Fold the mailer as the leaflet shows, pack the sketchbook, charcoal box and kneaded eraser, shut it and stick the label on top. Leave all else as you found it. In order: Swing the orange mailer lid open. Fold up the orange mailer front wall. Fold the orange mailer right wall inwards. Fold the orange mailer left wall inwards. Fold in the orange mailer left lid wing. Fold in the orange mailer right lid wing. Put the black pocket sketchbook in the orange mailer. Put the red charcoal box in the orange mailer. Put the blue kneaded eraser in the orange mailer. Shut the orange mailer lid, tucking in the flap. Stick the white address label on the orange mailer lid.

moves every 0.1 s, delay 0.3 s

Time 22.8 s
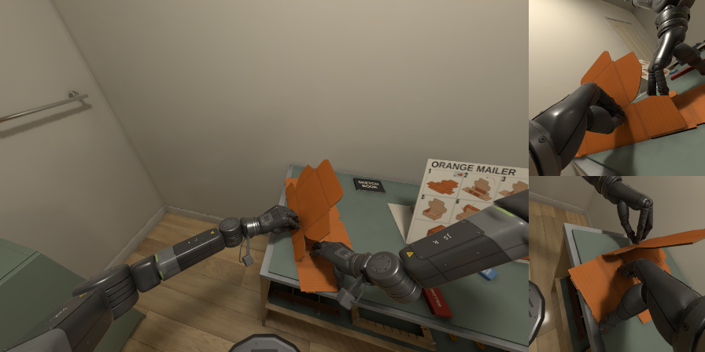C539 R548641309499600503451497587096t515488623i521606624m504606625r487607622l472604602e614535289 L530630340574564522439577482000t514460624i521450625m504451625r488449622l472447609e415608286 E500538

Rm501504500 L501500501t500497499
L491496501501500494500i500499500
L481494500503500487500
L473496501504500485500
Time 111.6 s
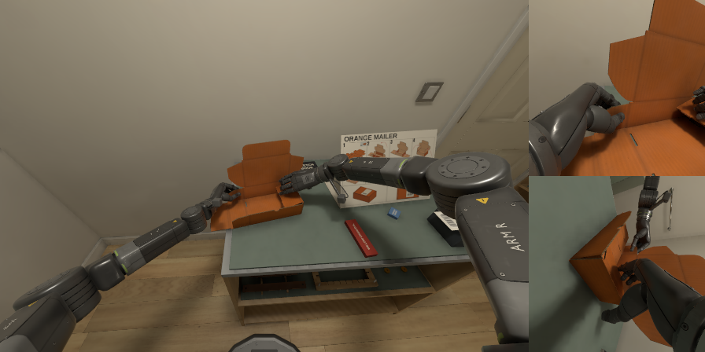C539 R532630385481580556405499468081t515503625i521609623m504590625r487585621l472603603e590552307 L472634382567558545526538411000t519456622i522444626m504449625r488453622l473453608e399603278 E500538

R500504500504499501500t500504500m501495501r500495500
R501506500504500501500t500503500m501495501r500495500l500503498
R502507500504501501500t500503500m500495500r500495500
R502506501504500501500t500503500m500501500r500495500
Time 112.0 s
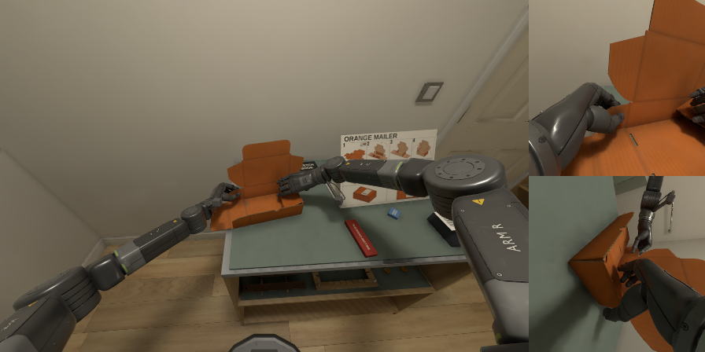C539 R530631385479578559406500467074t515507625i521608623m504584625r487579622l472604602e591554307 L472634382567558545526538411000t519456622i522444626m504449625r488453622l473453608e399603278 E500538

R502506501503500501500t500503500m500501500r500495500l500501500
R501506501t500503500m500501500r500495500
R501505501502500500500t500503500r500495500
R502504501503500500500r500495500
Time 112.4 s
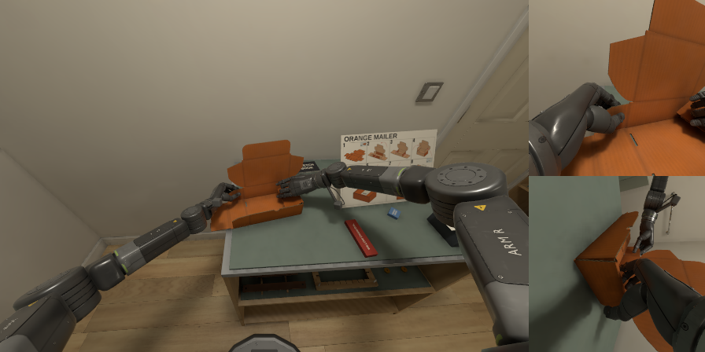C539 R530633385478575562406500467070t515510625i521608623m504582625r488573622l472606601e592557306 L472634382567558545526538411000t519456622i522444626m504449625r488453622l473453608e399603278 E500538

R503503501t500502500m501500500r500495500
R503502501501500500500t500502500r500499500
R503502501t500502500
R503501501t500502500r500500499
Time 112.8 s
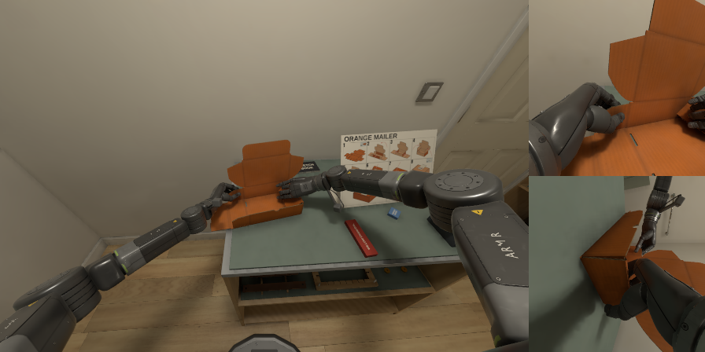C539 R530636386477572565406500467068t515514625i521608623m504584625r487568622l472607600e593560306 L473634382567558545526538411000t519456622i522444626m504449625r488453622l473453608e399603278 E500538

R503500501500501500500t500502500
hold
Rt500502500r501499500
Rr501500500
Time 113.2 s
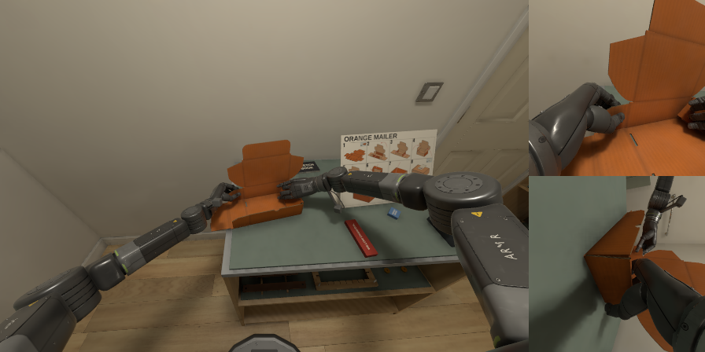C539 R531636386477572566406500466065t515516625i521608623m504584625r487569622l472607600e593561306 L473634382567558545526538411000t519456622i522444626m504449625r488454622l473453608e399603278 E500538

Rt500502500
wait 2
Rt499501500
Rt499502500
Rr500499500
hold
Rt500502500
Rm499500500 Lt495474486
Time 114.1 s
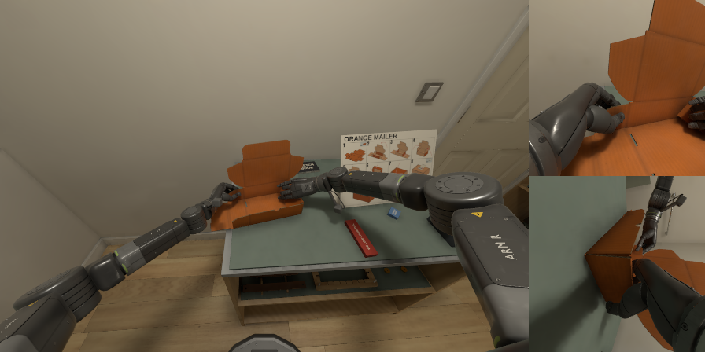C539 R532636387477572566406500467061t515521625i521608623m504585625r487571622l472607600e593561306 L472634382567558545526538411000t519456622i522444626m504449625r488454622l473453608e399603278 E500538

Rt500502500r500499500
hold
Rt500502500
Rm501500500
Rt500502500
Rt500502500
hold
Rt500502500
Rt500502500
hold
Rt500502500
Rt500502500
Rt500502500
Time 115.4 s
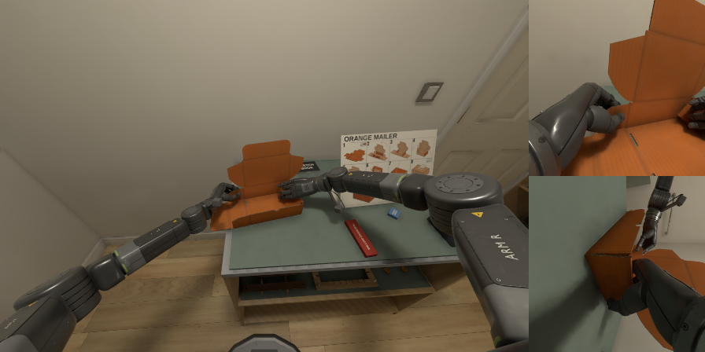C539 R532636387477572566406500467055t515528625i521608623m504586625r487572622l472607600e593561305 L472634382567558545526538411000t519456622i522444626m504449625r488454622l473453608e399603278 E500538

Rt500502500
Rt500502500
Rt500502500
Rt499502500
Rt499502500
hold
Rt500501500
Rt500501500
Rt500501500
Rt502513498i500496501m500501500r500501500l500495503
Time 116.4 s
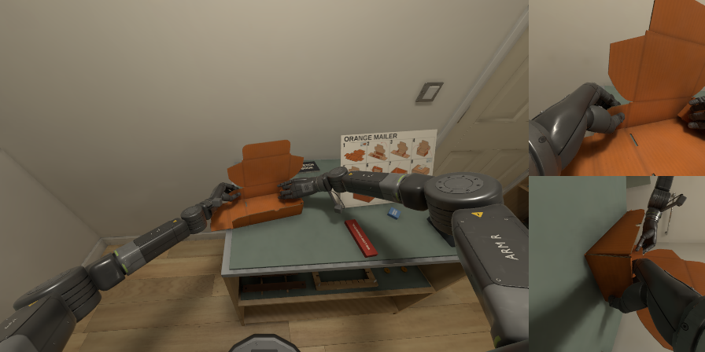C539 R532636387477572566406500467050t515533625i521608623m504586625r487572622l472607600e593561305 L472634382567558545526538411000t519456622i522444626m504449625r488454622l473453608e399603278 E500538

Rt504522493i500493502m500491500r500491500l499489506
Rt505531488i501483504m500489500r499492501l496486507
Rt505530488i503483504l496485506
Rt505529488i503483503m500497501l499485504
Rt505528487i501483501m500501501r500493499l501488503
Rt504527487i499483500l502491501
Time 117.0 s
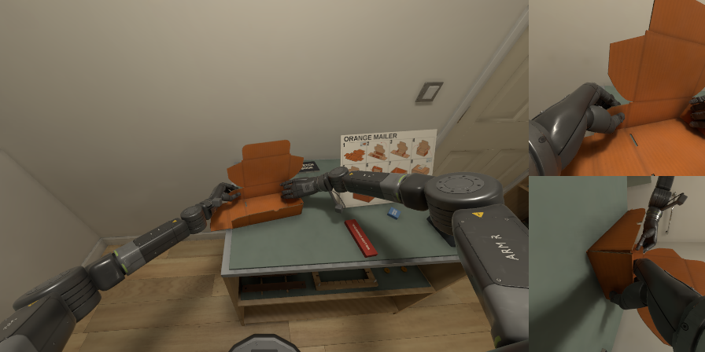C539 R533637387478572566405501468026t517544623i523592627m504578626r486570624l468592608e593561305 L472634382567559545526538411000t519456622i522444626m504449625r488454622l473453608e399603278 E500538

Rt503525488i499483499l502493500
Rt502523489i499483499m500495499r501494499
Rt501520490m500494499l501495499
hold
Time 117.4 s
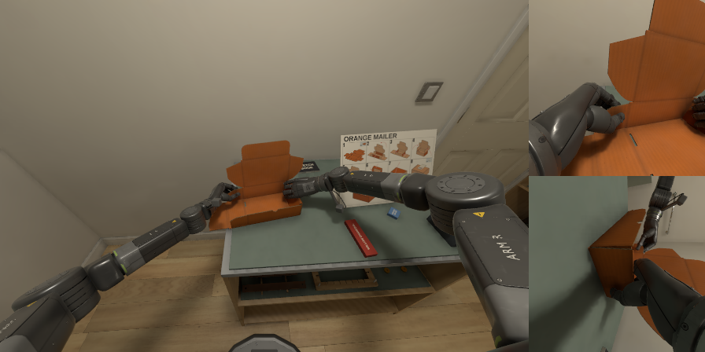C539 R533636387478572566405501467020t518546624i524583629m504579627r485570624l470578611e593561305 L472634382567559545527538411000t519456622i522444626m504449625r488454622l473453608e399603278 E500538

hold
Rt499509493l501497499
R494500498t498504498i498509499m500496499r502509498l501511500
R495500497t500519491i497508499m500493497r502514498l501512500
R496499496500501501500t503534483i497499500m500491497r501513498
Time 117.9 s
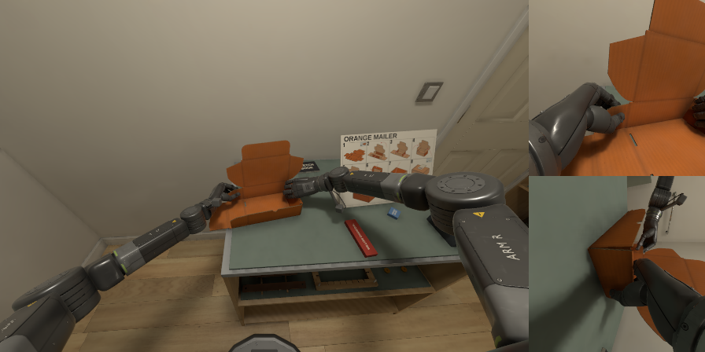C539 R533636387478572566405501468019t517545624i524581629m504576626r486569624l471573610e593561305 L472634382567559545527538411000t519456622i522444626m504449625r488454622l473453608e399603278 E500538

R495499495t505537479i498490500m500490497
R493499495500501500500t504533481m501487497r500501499
Rt504530482i500493500m501485496r500495500
Ri500494500
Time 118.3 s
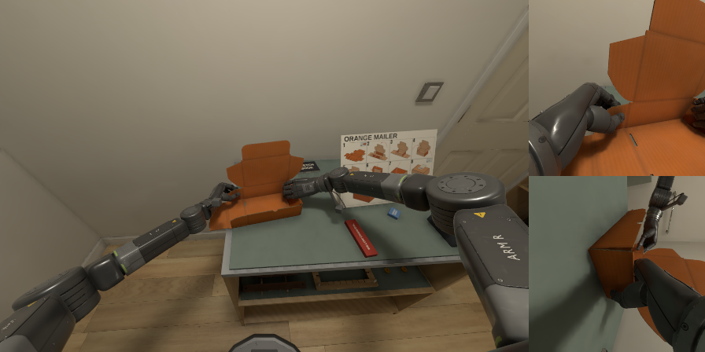C539 R533637386479572567405500469018t516547623i521584628m504576626r487581622l472583609e595561305 L471634382567559545527538411000t519456622i522444626m504449625r488454622l473453608e399603278 E500538

R493499497499499501500r500499500
Rr500504500
hold
hold
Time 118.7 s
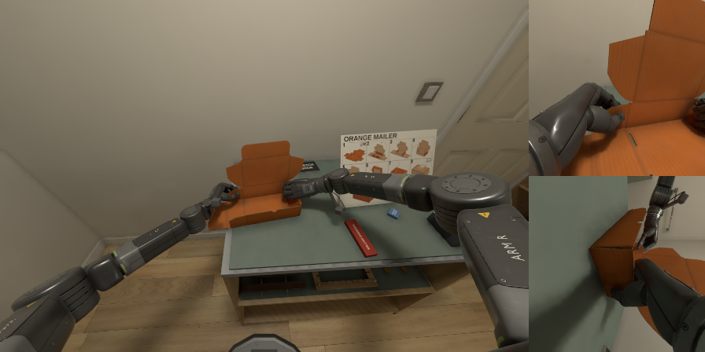C539 R533637386480571567405501470018t517547623i521583628m504576626r487577622l473584609e595560305 L471634382567559545527538412000t519456622i522444626m504449625r488454622l473453608e399603278 E500538

Rr500498500
Rr500496500
hold
Rr500502500
hold
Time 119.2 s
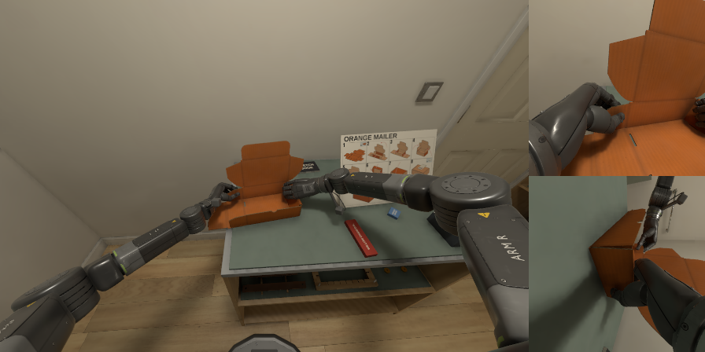C539 R533637386479572567405500470018t517547623i521583628m504576626r487580622l473584609e595560305 L471634382567559546527538412000t519456622i522444626m504449625r488454622l473453608e399603278 E500538

hold
R496499499
R498499499r500498500
R500499499
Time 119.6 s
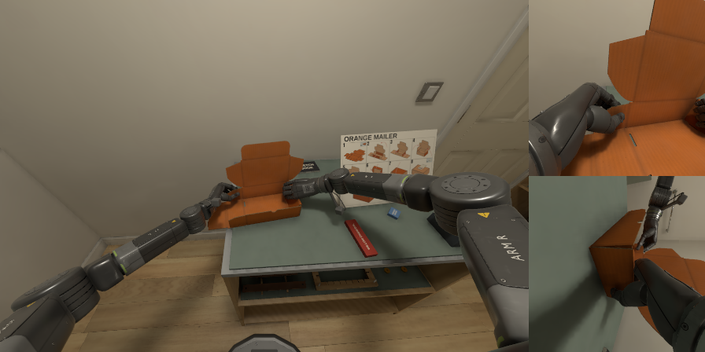C539 R533637386479572566405500470017t517547623i521583628m504576626r487580622l473584609e595560305 L471634382567559546527538412000t519456622i522444626m504449625r488454622l473453608e399603278 E500538

R502498500
R503498500t503527484i499493500m500483496r500502500
R504498501
hold
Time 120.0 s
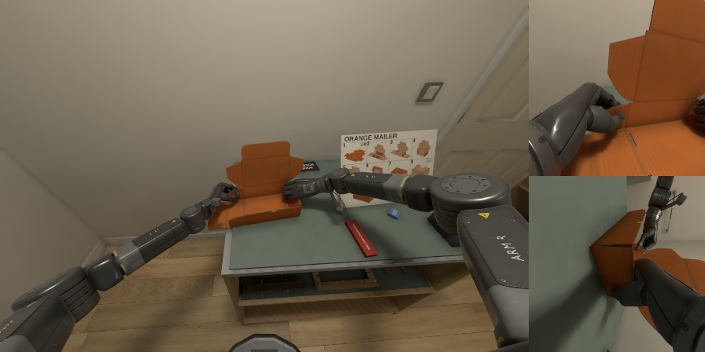C539 R534637386478572566405500469017t517549622i521584628m504578626r487579622l473584609e595560304 L472634382567559546527538412000t519456622i522444626m504449625r488454622l473453608e399603278 E500538

Ri500491500m501482495r500498500
Rt503525485r500496500
hold
Rr500502500
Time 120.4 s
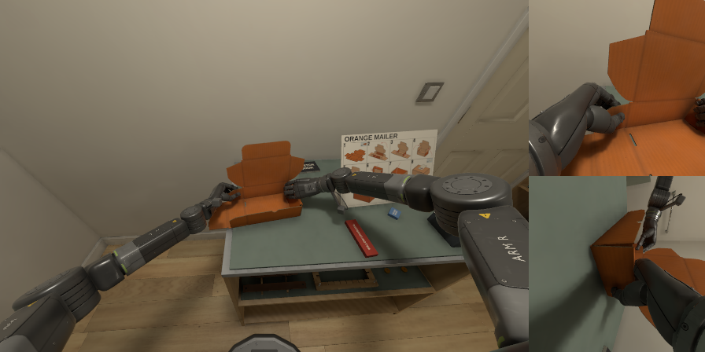C540 R535636386478572566405500469017t517550622i520585628m503578626r487581622l473584609e596560304 L472634382567558545526538411000t519456622i522444626m504449625r488454622l473453608e399603278 E500538

hold
hold
Rt501513494i500496500m500490498r500499500
Rt500501500i499500500m500499500r500498500
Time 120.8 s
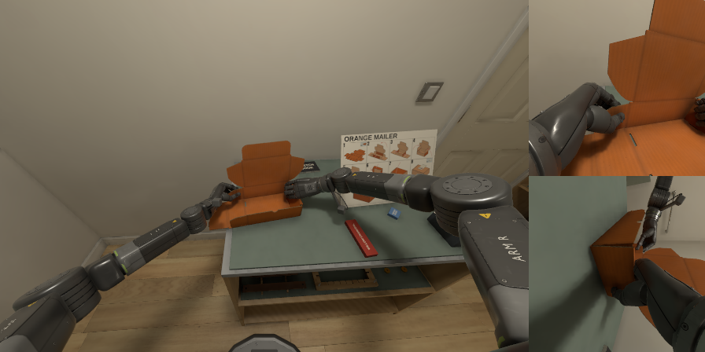C540 R535636386478572566405500469017t517550622i521585628m504578626r487579622l473584609e596560304 L472634382567558545526538411000t519456622i522444626m504449625r488454622l473453608e399603278 E500538

Rt500499500i500501500m500501500r500499500l500501500
Rt500499500i500502501m500501500r500501500l500502500
Rt500499500i500502501m500502500r500503500
Rt500498499i500502500m500502500r500503500l501500501
Rt499487500i501510498m500503499r500504500l501502500
Rt499478501i501516496m501503499r500501500l500503500
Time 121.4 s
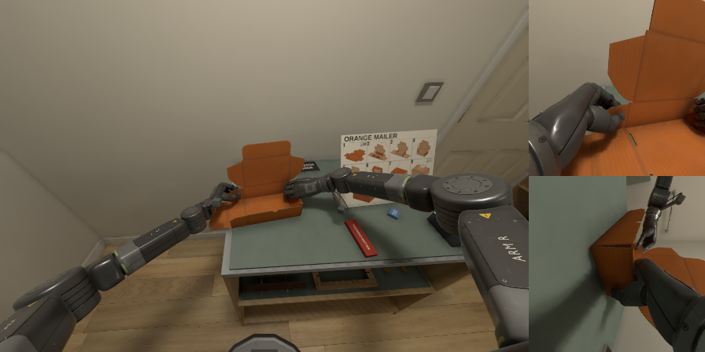C540 R535636386478572566405500469023t517547623i520588628m503581626r487580622l472585609e596560304 L472634382567558545526538411000t519456622i522444626m504449625r488454622l473453608e399603278 E500538

Rt499476502i501519495m501501500r500499500l499502499
Rt499481502i500511497m501498500r500497500
Rt499489501i500502500r500496500l500497500
R501500499i500496501r500496500l500496500
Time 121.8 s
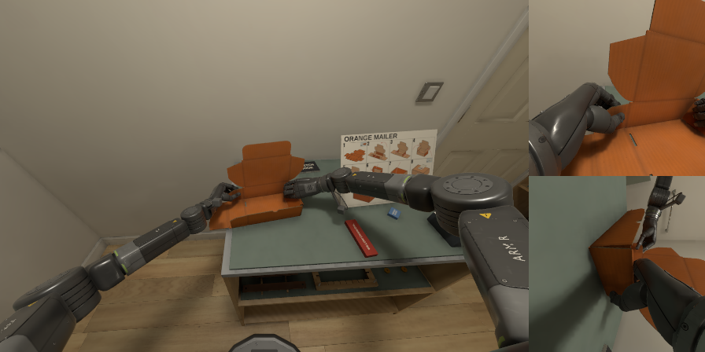C540 R535636386478572566405500469047t516531623i521600626m504586625r487583622l473588609e596560304 L472634382567558545526538411000t519456622i522444626m504449625r488454622l473453608e399603278 E500538

Ri500496502m501497500l500495500
Ri500497501l500496500
Ri500496501m500496500l500497500
Ri500499500m500496499l500498500
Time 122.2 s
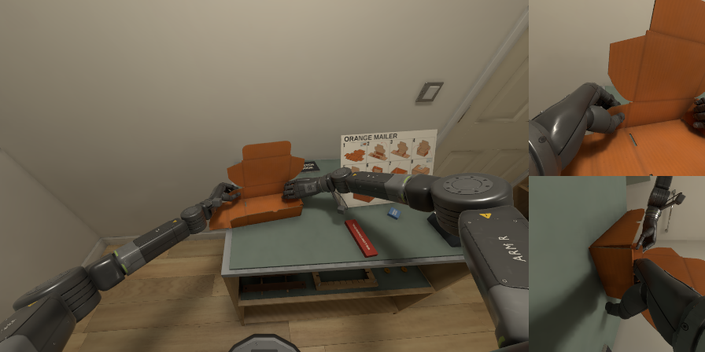C540 R535636386478572566405500469063t515517625i521604625m504586626r487579622l473584609e596560304 L472634382567558545526538411000t519456622i522444626m504449625r488454622l473453608e399603278 E500538

Ri500499499
Ri500499499
Ri500499498
Ri500503498
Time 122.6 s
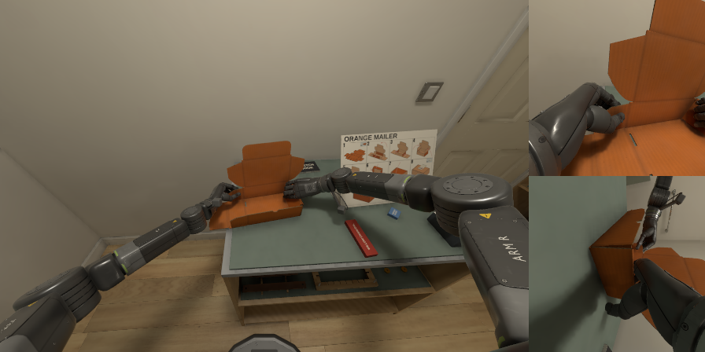C540 R535636386478572566405500469059t515517625i521597627m504584626r487578622l472581609e596560304 L472633382567558545526538411000t519456622i522444626m504449625r488454622l473453608e399603278 E500538

Rm501497500
Ri500498499
Ri500494500
Ri500494500
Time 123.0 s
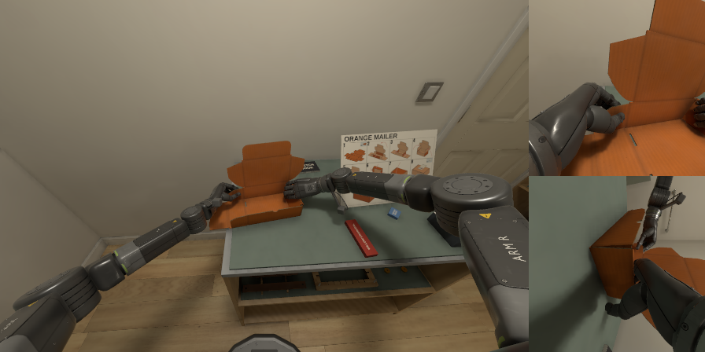C540 R535636386478572566405500469058t515516625i521594626m504584625r487578622l472580609e596560304 L472633382567558545526538411000t519456622i522444626m504449625r488454622l473453608e399603278 E500538

Ri500495500
hold
Ri500496500m500497499
hold
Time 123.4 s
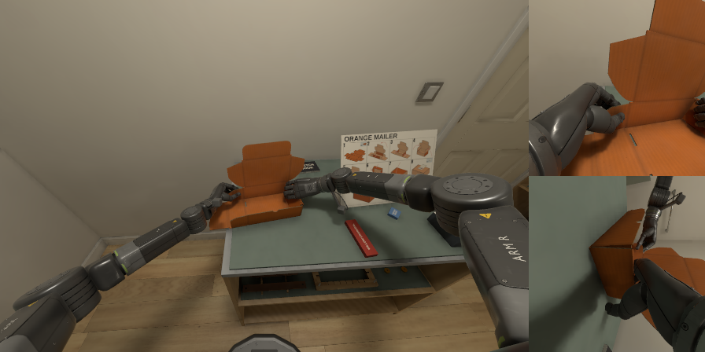C540 R535636386478572566405500469056t515516625i521590626m504583625r487578622l472580609e596560304 L472633382567558545526538411000t519456622i522444626m504449625r488454622l473453608e399603278 E500538

hold
Ri500497500
hold
Ri501497500m500499500
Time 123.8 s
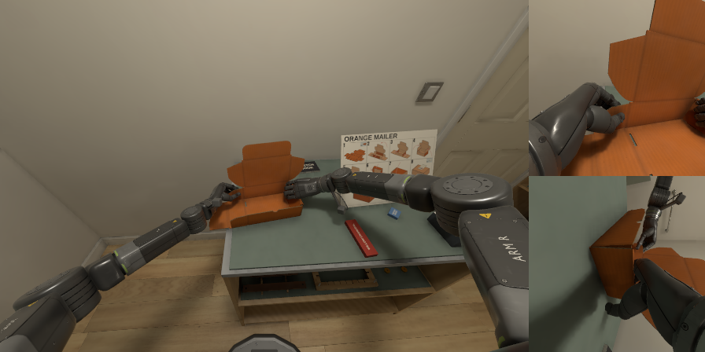C540 R535636386478572566405500469054t515516625i521588625m504582625r487578622l472580609e596560304 L472633382567558545526538411000t519456622i522444626m504449625r488454622l473453608e399603278 E500538

hold
hold
Ri500497500m500500501
hold
hold
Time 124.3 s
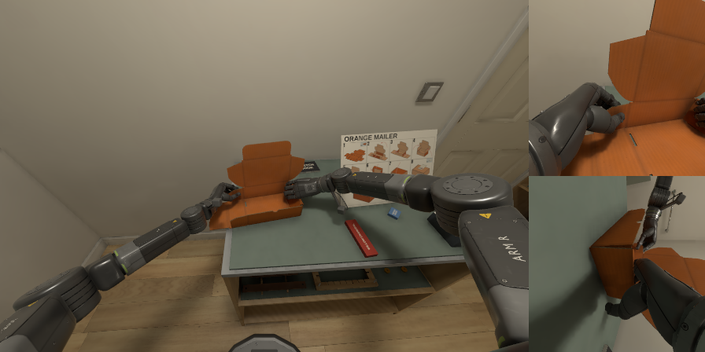C540 R535636386478572566405500469054t515516625i521587625m504583626r487578622l472580609e596560304 L472633382567558545526538411000t519456622i522444626m504449625r488454622l473453608e399603278 E500538

Rm500501500
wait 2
Rm500499500
Ri499497500m500498500
Rm500496500
hold
Ri500497500
Rm500497499
Rm500497499
Rm500496499
hold
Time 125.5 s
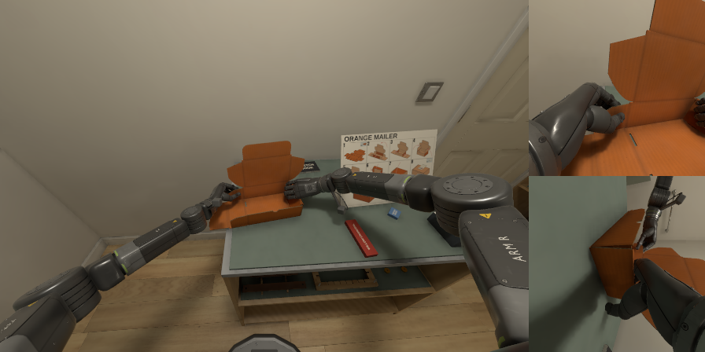C540 R535636386478572566405500469052t515516625i521586625m504581626r487578622l472580609e596560304 L472633382567558545526538411000t519456622i522444626m504449625r488454622l473453608e399603278 E500538

Ri500499500
R499499499
R497498498500501500500m500496499
R496498497
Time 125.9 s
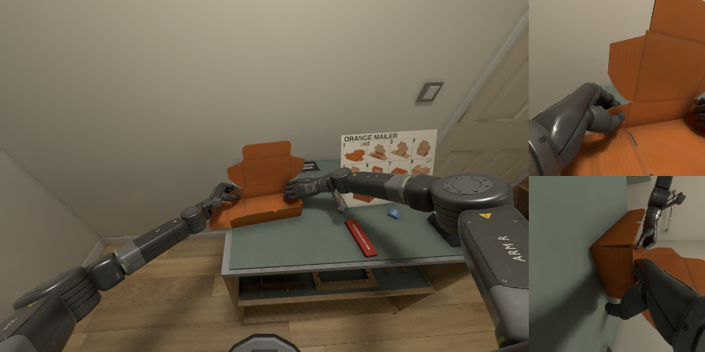C540 R535636386478572566405500469052t515516625i521586625m504580625r487578622l472580609e596560304 L472633382567558545526538411000t519456622i522444626m504449625r488454622l473453608e399603278 E500538

R496499496i501500500
R495499496499501500500
R495499497i500501500m500498500
R495499497m500499500
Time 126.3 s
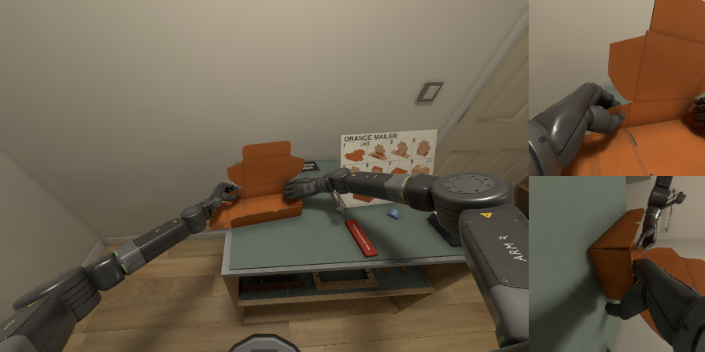C540 R533636385479572566405500470051t515516625i521586625m504578625r487578622l472580609e596560304 L472633382567558545526538411000t519456622i522444626m504449625r488454622l473453608e399603278 E500538

R495499497500501499500
R496499497m500500501
R498499498499500500500m500501501
R499499499
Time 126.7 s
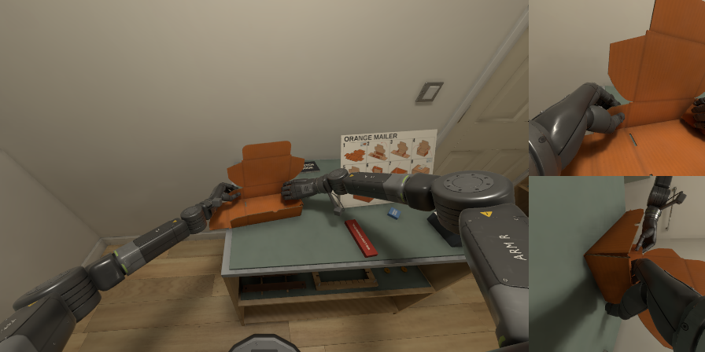C540 R531636384481573566404500472051t515516625i521587625m504577625r487578622l472580609e595559305 L472633382567558545526538411000t519456622i522444626m504449625r488454622l473453608e399603278 E500538

Rm500501500
Rm500501500
hold
R500499499501500500500t500503500m500497500r500497500l500497500 Lt495475487
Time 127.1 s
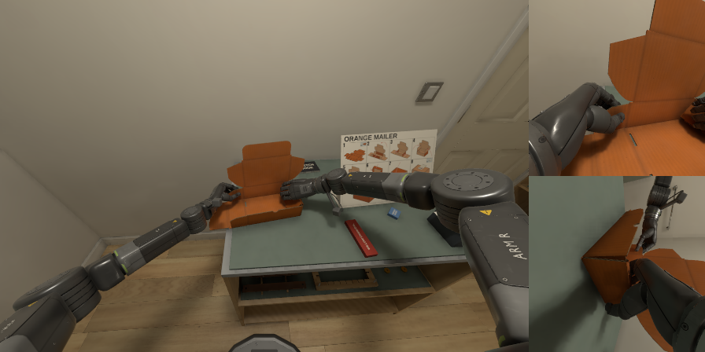C540 R530636384481573565404500472051t515516625i521587625m504578626r487578622l472580609e595558305 L472633382567558545526538411000t519456622i522444626m504449625r488454622l473453608e399603278 E500538

R500500500t500505500m500494500r500495500l500495500
R501501500502500500500r500495500l500495500
Rt500505499m500500499r500495500l500495500
R502500500t500504499r500495500l500495500
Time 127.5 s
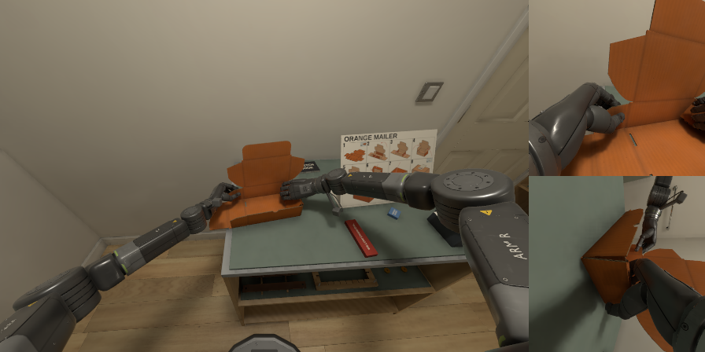C540 R530636384481573566404500472049t515518625i521587625m504577626r487577622l472578609e595558305 L472633382567558545526538411000t519456622i522444626m504449625r488454622l473453608e399603278 E500538

Rt500504500m500501500r500495500l500495500
Rr500495500l500495500
R502500500t500502500r500495500l500495500
Rt500504500r500495500l500495500
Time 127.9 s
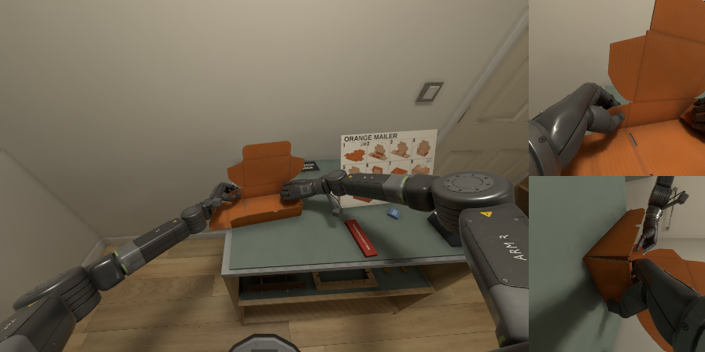C540 R531636384480572567404500472043t515524624i521587625m504577625r487569622l472571609e595559304 L472633382567558545526538411000t519456622i522444626m504449625r488454622l473453608e399603278 E500538

Rr500499500l500495500
Rt500503500l500495500
Rt500503500l500495500
Rt500503500l500495500
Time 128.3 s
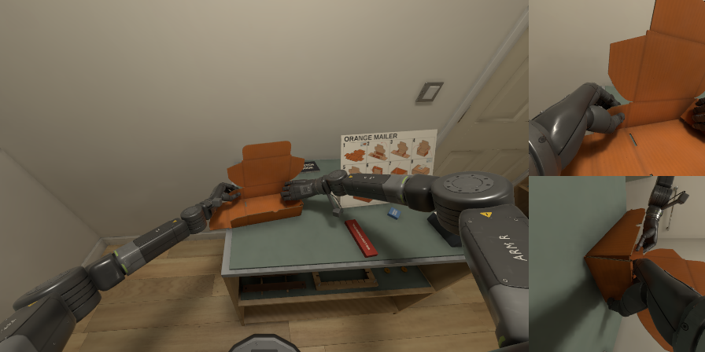C539 R531637384480572567404500472040t515527624i521587625m504577626r487566622l472565609e595560304 L472633382567558545526538411000t519456622i522444626m504449625r488454622l473453608e399603278 E500538

Rt500503500l500495500
Rt500499500i500499500r500503500
Rt501512496i500492500m500495499r500509500l500520500
Rt503526489i500484499m500491497
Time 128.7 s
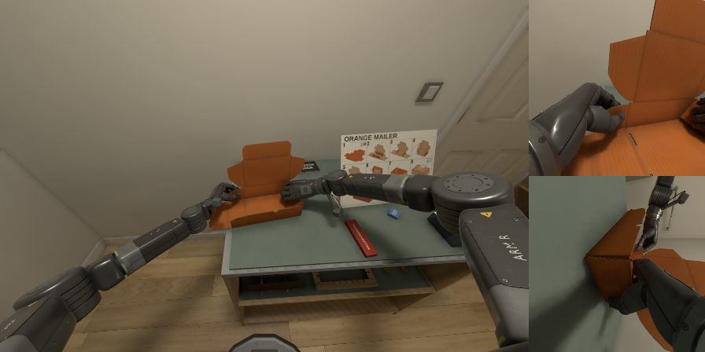C539 R531637384481572567404500472037t515530625i521587625m504577626r487566622l472558609e595560304 L472633382567558545526538411000t519456622i522444626m504449625r488454622l473453608e399603278 E500538

Rt504535483i500479498m501488497
R498499498t503527488i500487499m501492498l501505499
Rt502524488i500489498m500493498
hold
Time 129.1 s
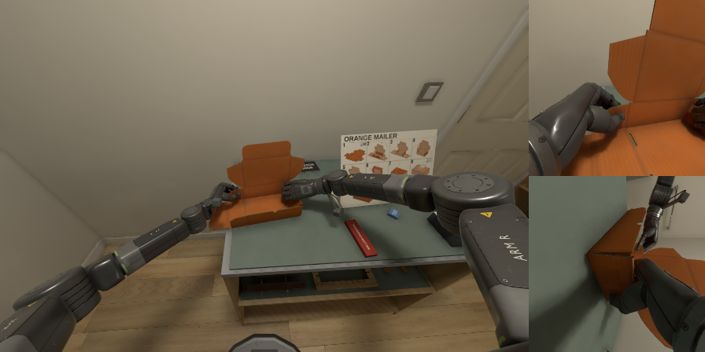C540 R532637385481572567404501472018t517541621i521576625m504571624r487575622l472577610e595560304 L472633382567559545526538411000t519456622i522444626m504449625r488454622l473453608e399603278 E500538

Rt502527487i499485497m500488497r501494499l500496500
hold
R495499498r500494499l500496500
Ri500488497r500496499
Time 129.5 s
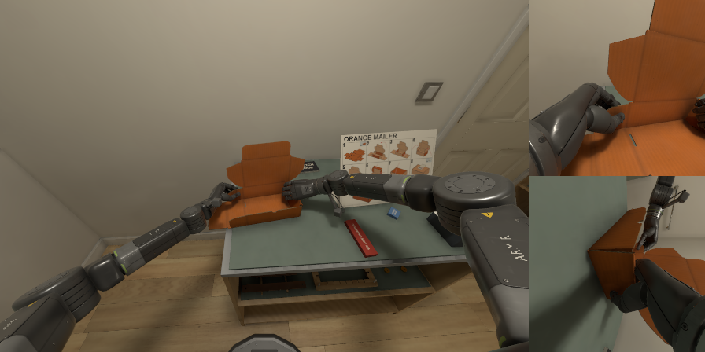C539 R532637385481572567404501472016t517541621i521574625m504570624r487574622l472577609e596560304 L472634382567559545526538411000t519456622i522444626m504449625r488454622l473453608e399603278 E500538

Rt502527486
Ri500491498m501492498r500501500
hold
hold
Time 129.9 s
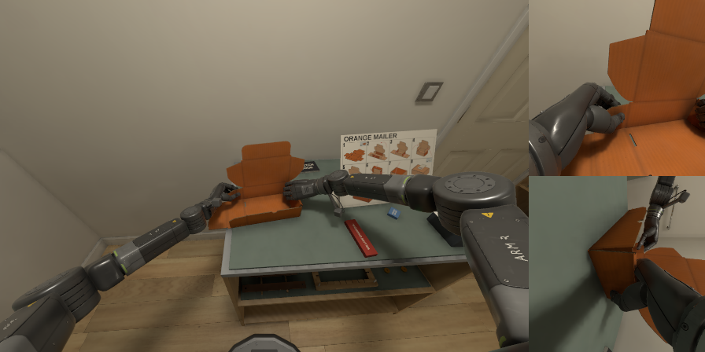C539 R532637385481572567404501472011t517543622i521570624m504567624r488568621l472573609e596560304 L472633382567559545526538411000t519456622i522444626m504449625r488454622l473453608e399603278 E500538

Rt501525486r500499500
Rr500498500
Rm500492497
R496498498r500502501
R498498497500500501500r500504501
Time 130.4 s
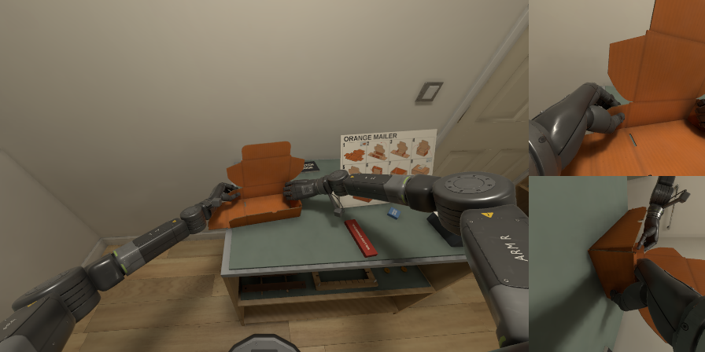C539 R532637385481572567404501472011t517543622i521570624m504567624r488568621l472573609e596560304 L472633382567559545526538411000t519456622i522444626m504449625r488454622l473453608e399603278 E500538

R500499498t501527486i500489497m500490497r500496499l500498500
R501499498t501526487m500489497r500495499l500497500
Ri500488497
Rt501522489i500490497r500498500l500498500
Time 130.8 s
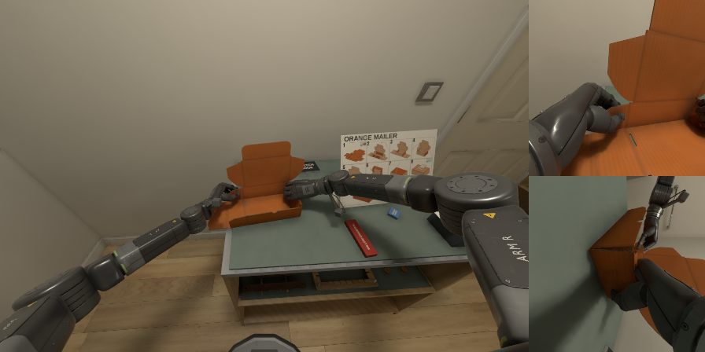C540 R533637384481572567404500473009t516544621i521570624m504567624r488570622l472573609e596560304 L472633382567559545526538411000t519456622i522444626m504449625r488454622l473453608e399603278 E500538

Rt499515493i500494498m501491497
hold
R500499499i499495499
Rt499517493r500498500l500499500
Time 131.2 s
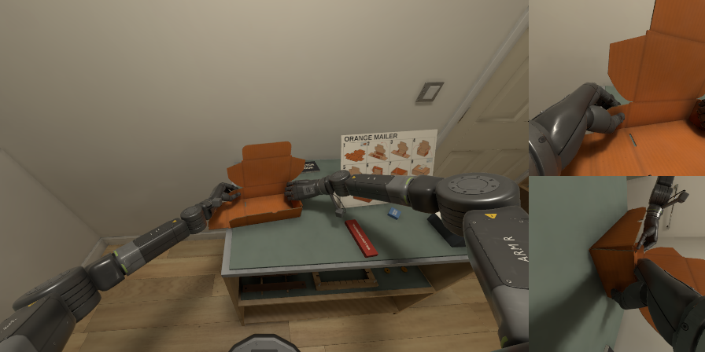C540 R534637384481572567404500473007t516545622i521569624m504566624r488565621l472570609e597560304 L472633382567558545526538411000t519456622i522444626m504449625r488454622l473453608e399603278 E500538

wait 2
Ri500493498m500490497r500497499l500499500
hold
R499500499t499514494i500494499l500499500
R498503498503500501500t499513494i500495499m501491497
R498506496506501502500i500496499
R498510496505501502500t498513494i500497499
R499514497t498511496i500499500m500493498
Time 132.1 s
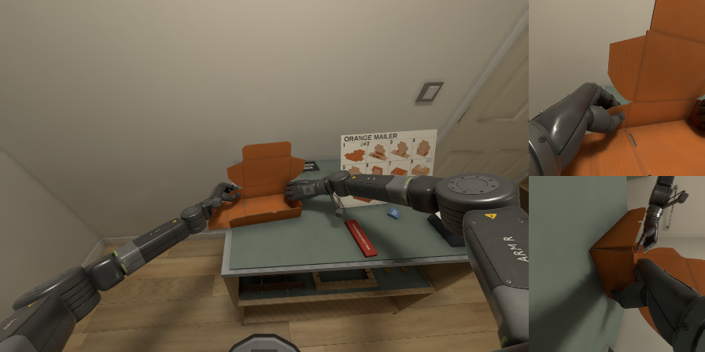C539 R534637384481571567404500473007t516545623i521568624m504566625r487565621l472568609e597560304 L472633382567558545526538411000t519456622i522444626m504449625r488454622l473453608e399603278 E500538

R499516497503499500500t501514494i500498500m500495499r500499500
R499517497t501513495i500499500m500496499
Rt501512495
hold
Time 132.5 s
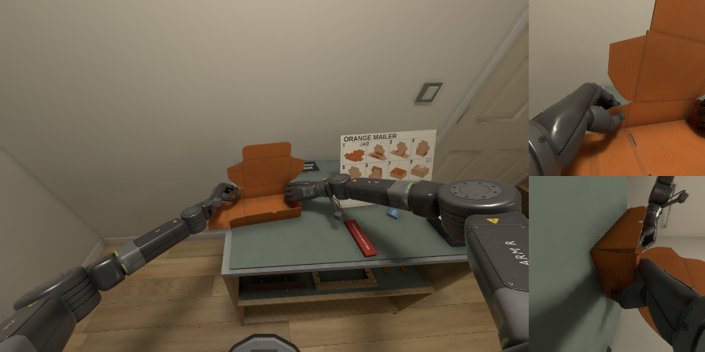C539 R533637385481569570403499474008t515543623i521568624m504565625r487564621l472568609e598563303 L472634383567558545526538412000t519456622i522444626m504449625r488454622l473453608e400603279 E500538

Rt501511496
R499517497i499500500
Ri500501500
R499518497t501511496
R500519497
Rm500497499
hold
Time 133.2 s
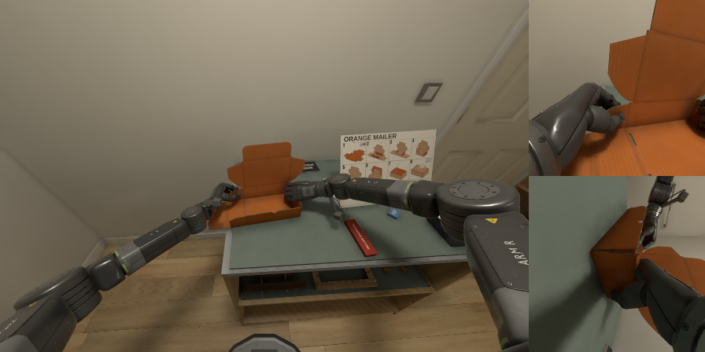C539 R533637385481569570403499475009t515543623i520568624m504565625r487564621l472568609e598563304 L472634383567558545526538412000t519456622i522444626m504449625r488454622l473453608e400603279 E500538

R500518498t502511496
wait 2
R500521498
R500523498
R501523498
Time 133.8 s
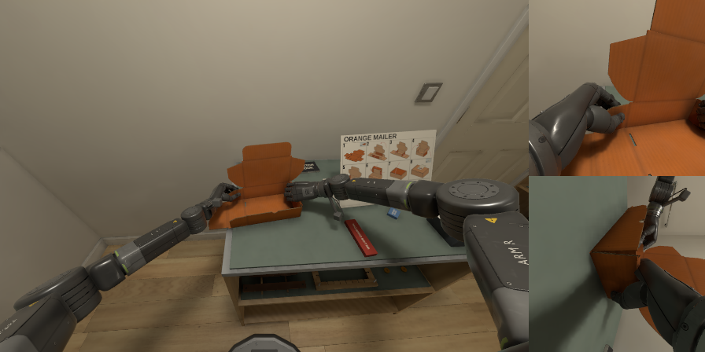C539 R533638385482570569403499475009t514542623i521569624m504565625r487564621l472568609e598562304 L472634383567558545526538412000t519457623i522444626m504449625r488454622l473453608e400603279 E500538

R501523498
hold
hold
R501524498
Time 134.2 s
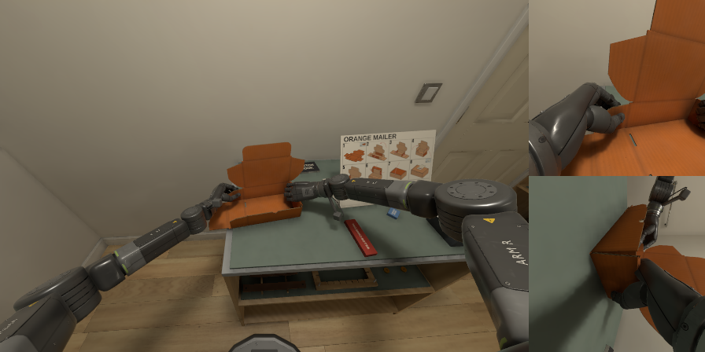C539 R533638385482570569403499476009t513542623i521569624m504565625r487564621l472568609e598563304 L472634383567558545526538412000t519457623i522444626m504449625r488454622l473453608e400603279 E500538

R501526498
hold
R501526498
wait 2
R502518498506496500500t505521491i500494499m500494498
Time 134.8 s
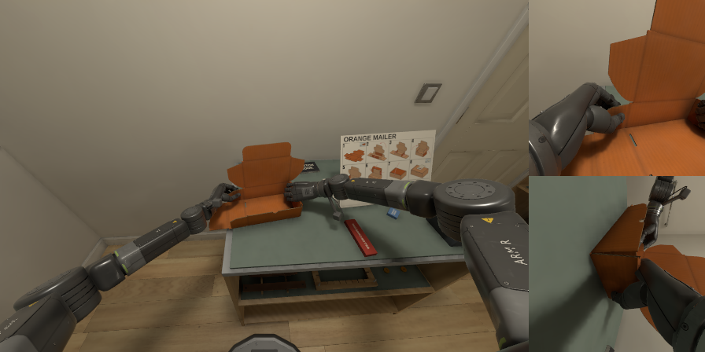C539 R533638386482570569403499476010t513542623i521569624m504565625r487564621l472568609e598563305 L472634383567558545526538411000t519457623i522444626m504449625r488454622l473453608e400603280 E500538

R502511499t507532482i500488496m501491496r500497499
R503505499505496501500t507533481i500488496m501490496
R503499499504496501500t507534480i499488496m501489496r501496499l500498500
R503498499t506534481m500489496
